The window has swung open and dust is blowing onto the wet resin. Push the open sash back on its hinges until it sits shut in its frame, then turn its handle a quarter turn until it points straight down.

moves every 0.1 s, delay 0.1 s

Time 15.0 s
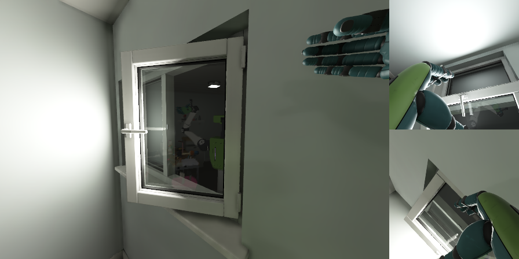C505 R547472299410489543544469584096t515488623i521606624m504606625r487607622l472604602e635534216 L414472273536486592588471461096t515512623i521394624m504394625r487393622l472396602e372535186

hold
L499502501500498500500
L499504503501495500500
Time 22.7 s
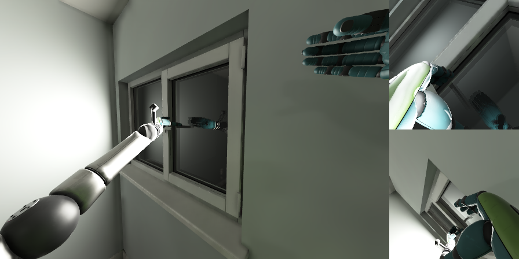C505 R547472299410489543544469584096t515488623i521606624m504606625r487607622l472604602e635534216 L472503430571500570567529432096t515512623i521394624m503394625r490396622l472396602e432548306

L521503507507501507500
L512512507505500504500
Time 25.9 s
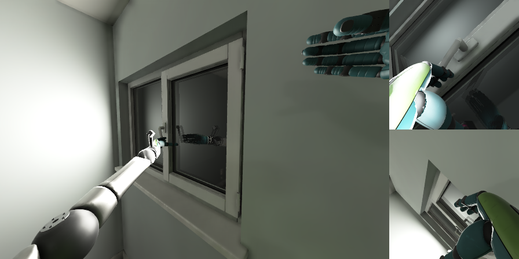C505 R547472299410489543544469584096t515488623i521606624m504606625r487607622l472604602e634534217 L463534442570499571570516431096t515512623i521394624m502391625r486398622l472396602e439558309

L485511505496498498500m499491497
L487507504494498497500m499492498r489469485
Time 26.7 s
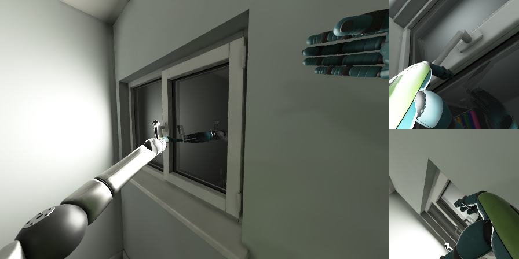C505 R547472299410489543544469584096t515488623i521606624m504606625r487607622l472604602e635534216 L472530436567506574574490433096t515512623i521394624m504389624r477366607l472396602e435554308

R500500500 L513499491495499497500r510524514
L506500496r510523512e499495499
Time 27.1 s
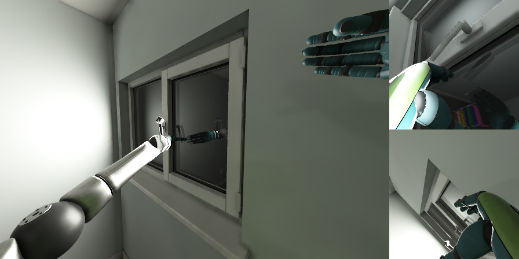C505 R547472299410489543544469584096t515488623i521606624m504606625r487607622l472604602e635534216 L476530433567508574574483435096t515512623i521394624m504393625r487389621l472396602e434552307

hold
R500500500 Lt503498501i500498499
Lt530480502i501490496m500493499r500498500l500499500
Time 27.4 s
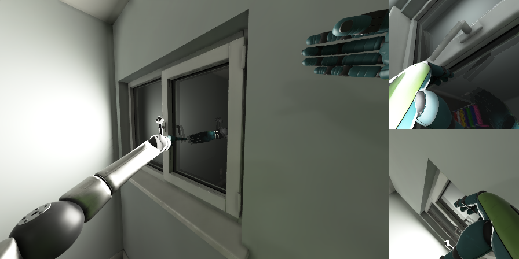C505 R547472299410489543544469584096t515488623i521606624m504606625r487607622l472604602e635534216 L476530433567508574574483435096t515512623i521394624m504393625r488393621l472396602e433552307

L500500500t555449491i503474485m500478494r499487496l498496498
Lt555422471i505467477m500463484r497477489l494490493
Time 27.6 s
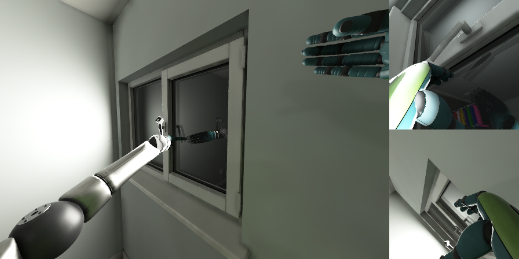C505 R547472299410489543544469584096t515488623i521606624m504606625r487607622l472604602e635534216 L476530433567508574574483435096t523508625i521393624m504392625r488393621l472396602e433552307

Lt521412454i505473478m500465480r496471482l490485487
Lt486430460i503483483m500481487l491486486
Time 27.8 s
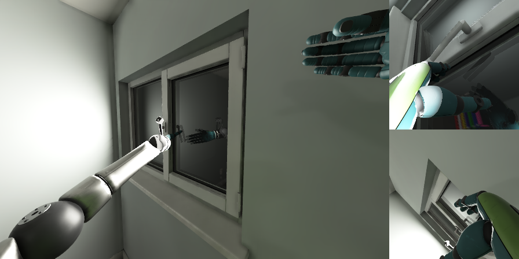C505 R547472299410489543544469584096t515488623i521606624m504606625r487607622l472604602e635534216 L476530433567509574574483435080t571466615i524372612m504370619r486380617l470392600e433552307

Li501492491m500492493r498490492l494489488
Lt484486493m500496496r499492492l497494493
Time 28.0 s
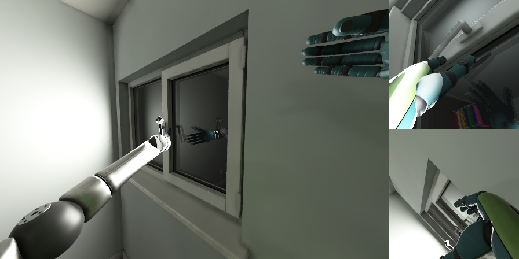C505 R547472299410489543544469584096t515488623i521606624m504606625r487607622l472604602e635534216 L476530433567509574574483435040t573411583i526361602m504352607r484363605l463383592e433552307

Lt494496499m500496496
L499501501500501500500t498499500l499499499
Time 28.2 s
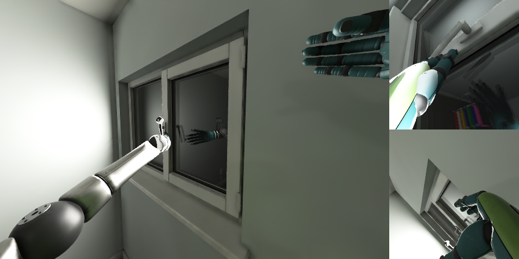C505 R547472299410489543544469584096t515488623i521606624m504606625r487607622l472604602e635534216 L476530433567509574574483435029t558398575i526359601m504349604r483359602l461377586e433552307

L497503504501501501500t498499500l500500499
L496505507502501501500t501500500
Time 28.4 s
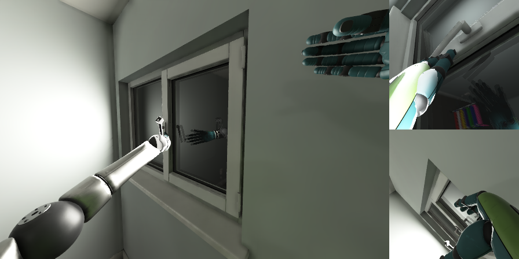C505 R547472299410489543544469584096t515488623i521606624m504606625r487607622l472604602e635534216 L476530433567509573574483434029t557397575i526360601m504347602r483355598l460377585e433552307

L496505508t501500499
L496505508501501500500l500501501
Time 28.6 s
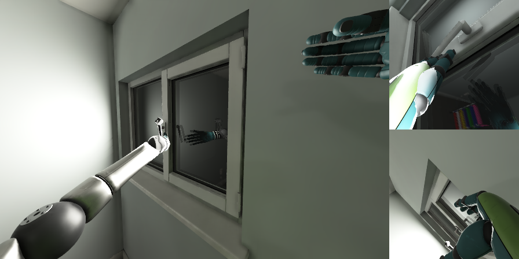C505 R547472299410489543544469584096t515488623i521606624m504606625r487607622l472604602e635534216 L475531434568508573573485434029t556397575i526360601m504347602r483355597l461378587e434552307

L496504507t499499499l499498497
L494505506501500500500
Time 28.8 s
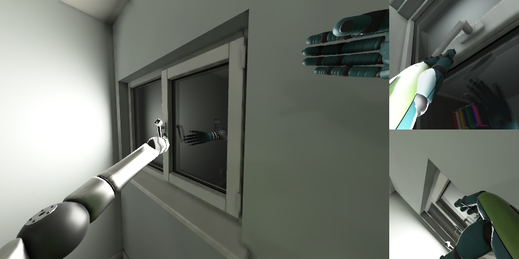C505 R547472299410489543544469584096t515488623i521606624m504606625r487607622l472604602e635534216 L474532436568508573573486433029t557397575i526360601m504347602r483355597l461380588e436553308

L493507506m501500500
L490511508502501501500t499500500
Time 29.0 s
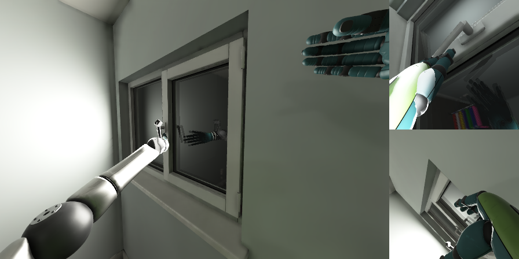C505 R547472299410489543544469584096t515488623i521606624m504606625r487607622l472604602e634534217 L474532437568507573573486433027t557396574i526360601m503348603r483355597l461380588e438553308

L488514509503503501500m502496496
L486518510504506501500m504494494
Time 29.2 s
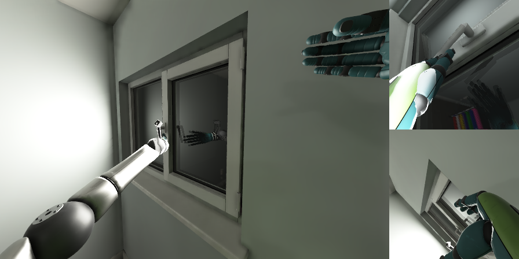C505 R547472299410489543544469584096t515488623i521606624m504606625r487607622l472604602e634534217 L472532438566507575575488435025t556396574i526360601m501352607r483355597l460379588e438553309

R499501505 L484520510507508502500m505491492
L485520508509510502500m506491491
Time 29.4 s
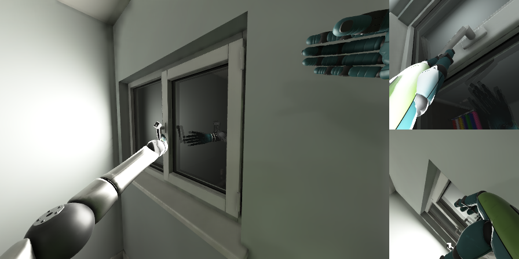C505 R547472299410489543544469584096t515488623i521606624m504606625r487607622l472604602e634534217 L470534439566506575575490435025t555396574i526360601m501353608r483355597l460379588e438554309

L492513502509511502500m501498498
L493508500508508502500i500498497m499502502
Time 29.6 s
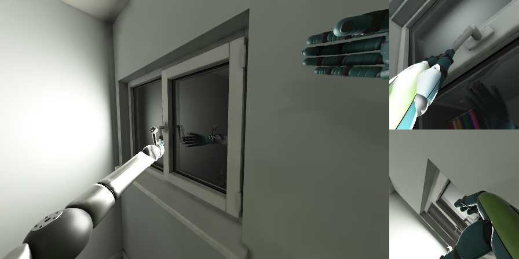C505 R547472299410489543544469584096t515488623i521606624m504606625r487607622l472604602e635534216 L467538440569503572572496431030t556396574i527358599m506345600r483355597l460379588e436557308

L495506503506506501500m498502502
L497504502i501498496m499502502
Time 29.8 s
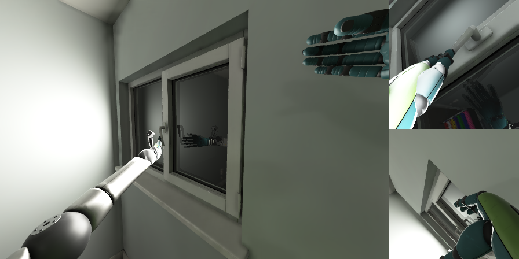C505 R547472299410489543544469584096t515488623i521606624m504606625r487607622l472604602e635534216 L465539441572501569569500428030t556396574i526358599m506344599r483355597l460379588e436559309

Li501498496l500501501
L501500499501501500500i501497496l500498497
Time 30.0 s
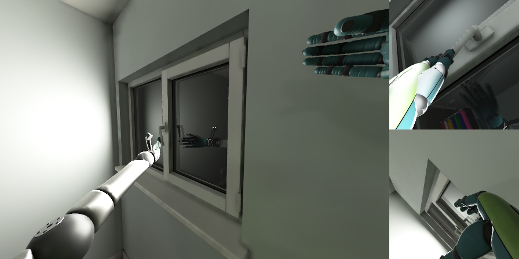C505 R547472299410489543544469584096t515488623i521606624m504606625r487607622l472604602e635534216 L464540441574498567567503426029t556396574i526358599m505346602r483355597l460379588e437560309

Li500498497
Li500498497
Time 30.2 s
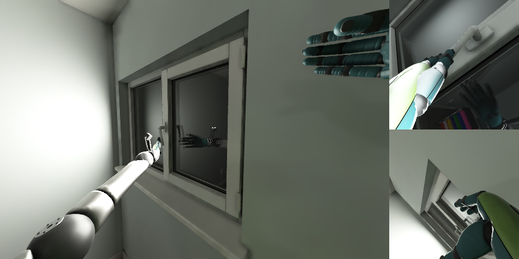C505 R547472299410489543544469584096t515488623i521606624m504606625r487607622l472604602e635534216 L464540441575498567567504426029t556396574i527358599m505347602r483355597l461381590e437560309

hold
hold
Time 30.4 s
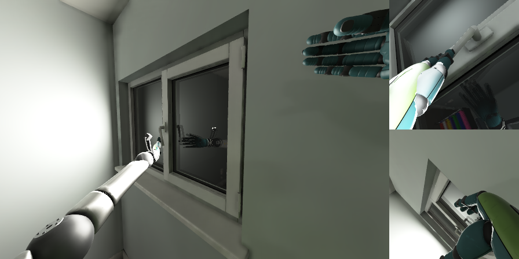C505 R547472299410489543544469584096t515488623i521606624m504606625r487607622l472604602e635534216 L464540441575498566566504425029t556396574i526358599m505347602r483355597l461379588e437561309

Li501498496
Li501498496e505504501
Li501498495e506505501
Le507507501
Li500499498e509509501
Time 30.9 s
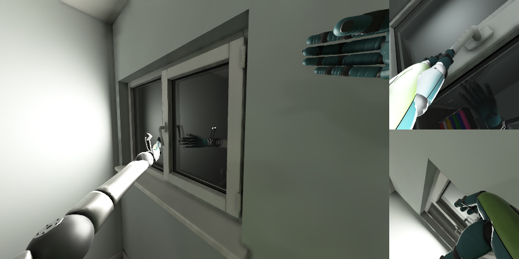C505 R547472299410489543544469584096t515488623i521606624m504606625r487607622l472604602e635534216 L464540441575498566566504425030t556396574i527357598m505347602r483355597l461379588e437561309

L499497498i500500501e502512501
L499495494499499500500i500502503e488516500
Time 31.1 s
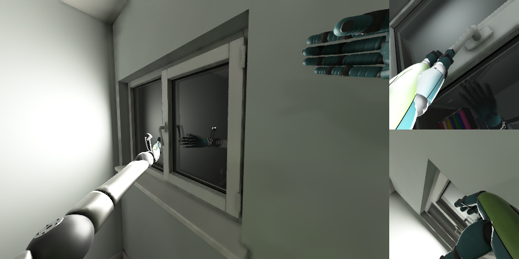C505 R547472299410489543544469584096t515488623i521606624m504606625r487607622l472604602e635534216 L464540441575498566566504425030t556396574i527356595m505347602r483355597l461379588e437561309

L501498490497497500500i500501502e476517498
L505497486496495500500e477514497
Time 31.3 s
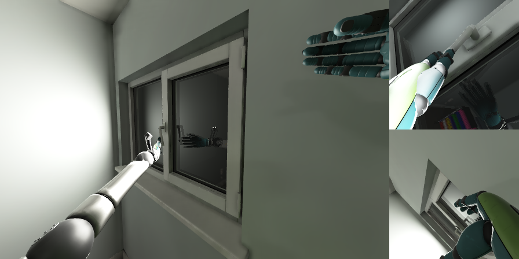C505 R547472299410489543544469584096t515488623i521606624m504606625r487607622l472604602e634534216 L465539440575498566566503425030t556396574i527356596m505347602r483355597l461379588e435564309

L510494487495494500500e489508498
L513490490494492499500e500498500
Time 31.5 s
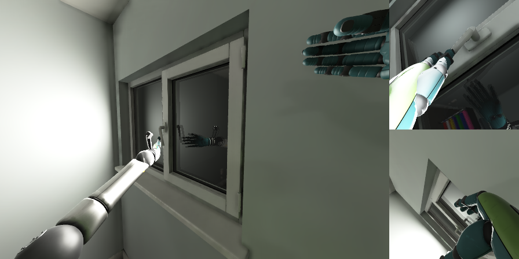C505 R547472299410489543544469584096t515488623i521606624m504606625r487607622l472604602e635534216 L466539437572500569569501428030t556396574i527356597m505347602r483355597l461379588e430567308

L514491494494492499500e507489501
L514494499496494499500e512486501
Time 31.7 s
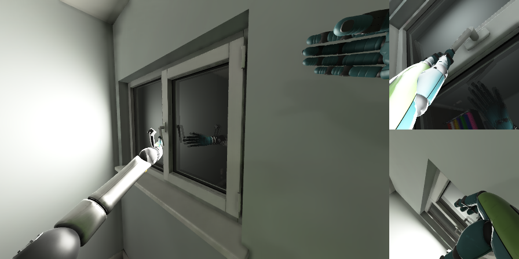C505 R547472299410489543544469584096t515488623i521606624m504606625r487607622l472604602e635534216 L468537435568503573573497432030t556396574i527356597m505347602r483355597l461379588e429567308

L511497503497496500500e514487501
L508499505e512489501
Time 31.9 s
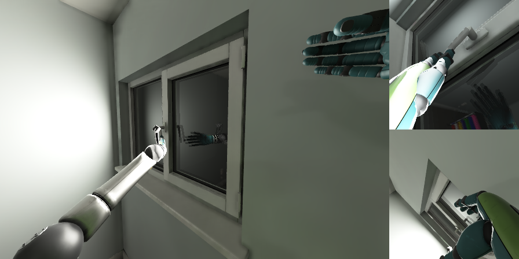C505 R547472299410489543544469584096t515488623i521606624m504606625r487607622l472604602e635534216 L471536435564505576576494436030t556396574i527356597m505347602r483355597l461379588e432564308

L504500506l500501501e511490500
L501500507l499498497e511491500
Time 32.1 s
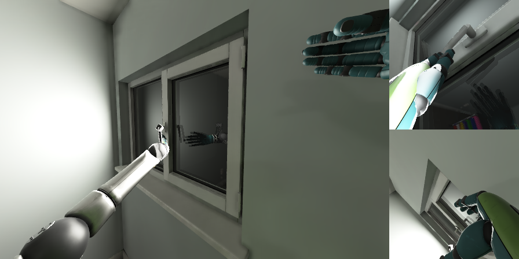C505 R547472299410489543544469584096t515488623i521606624m504606625r487607622l472604602e635534216 L473535436563506577577494437030t556396574i527356597m505347602r483355597l461379588e435562309

L499501507e511492500
L499501506e511492500
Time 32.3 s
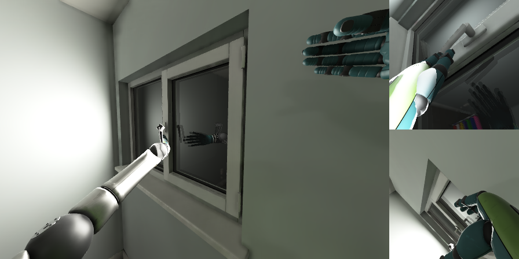C505 R547472299410489543544469584096t515488623i521606624m504606625r487607622l472604602e635534216 L473535437563506577577494437030t556396574i527356597m505347602r483355597l461380589e437560309

L497502506500499500500e509493500
L496504505e508495500
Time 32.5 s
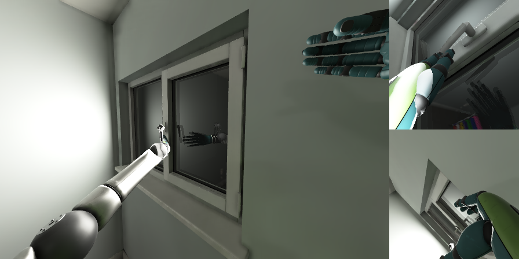C505 R547472299410489543544469584096t515488623i521606624m504606625r487607622l472604602e635534216 L473535439564506577577494437030t556396574i527356597m505347602r483355597l460380588e439558309

L495506506m499499499e506498500
L493509507501501500500e503500500
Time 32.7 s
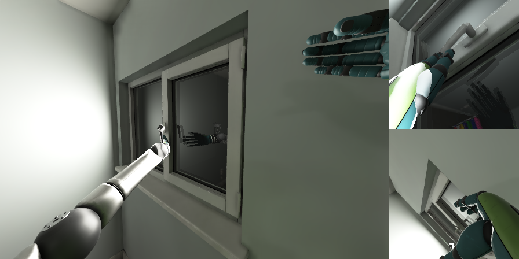C505 R547472299410489543544469584096t515488623i521606624m504606625r487607622l472604602e634534216 L472536440562506578578494438029t556396574i527356597m505348603r483355597l460379588e441557309

L491511508502503500500
L490512508503504500500m499497497
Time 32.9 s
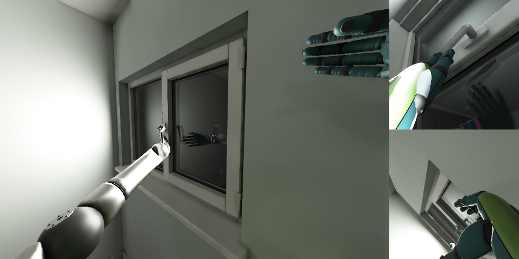C505 R547472299410489543544469584096t515488623i521606624m504606625r487607622l472604602e634534217 L472536441561506579579495439029t556396574i527356597m505349604r483355597l460379588e442556309

L491513508503505500500m500496496
L497510505m500498498
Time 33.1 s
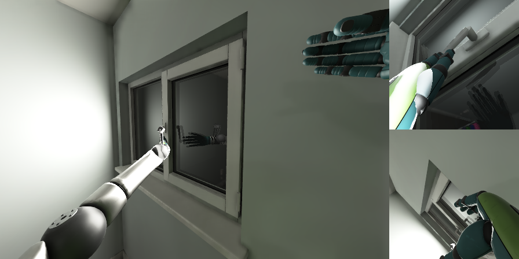C505 R547472299410489543544469584096t515488623i521606624m504606625r487607622l472604602e634534217 L471536441560504580580496440029t556396574i527356597m504349604r483355597l460379588e443556310

L500500497501504500500m501501500
Lm501501501
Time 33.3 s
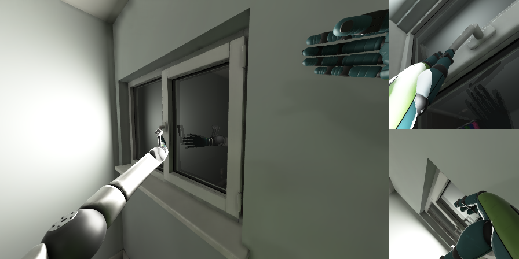C505 R547472299410489543544469584096t515488623i521606624m504606625r487607622l472604602e635534215 L469539442562503578579497438031t556396574i527356596m504345601r483355597l460379588e444557308

hold
L502500498i499501500
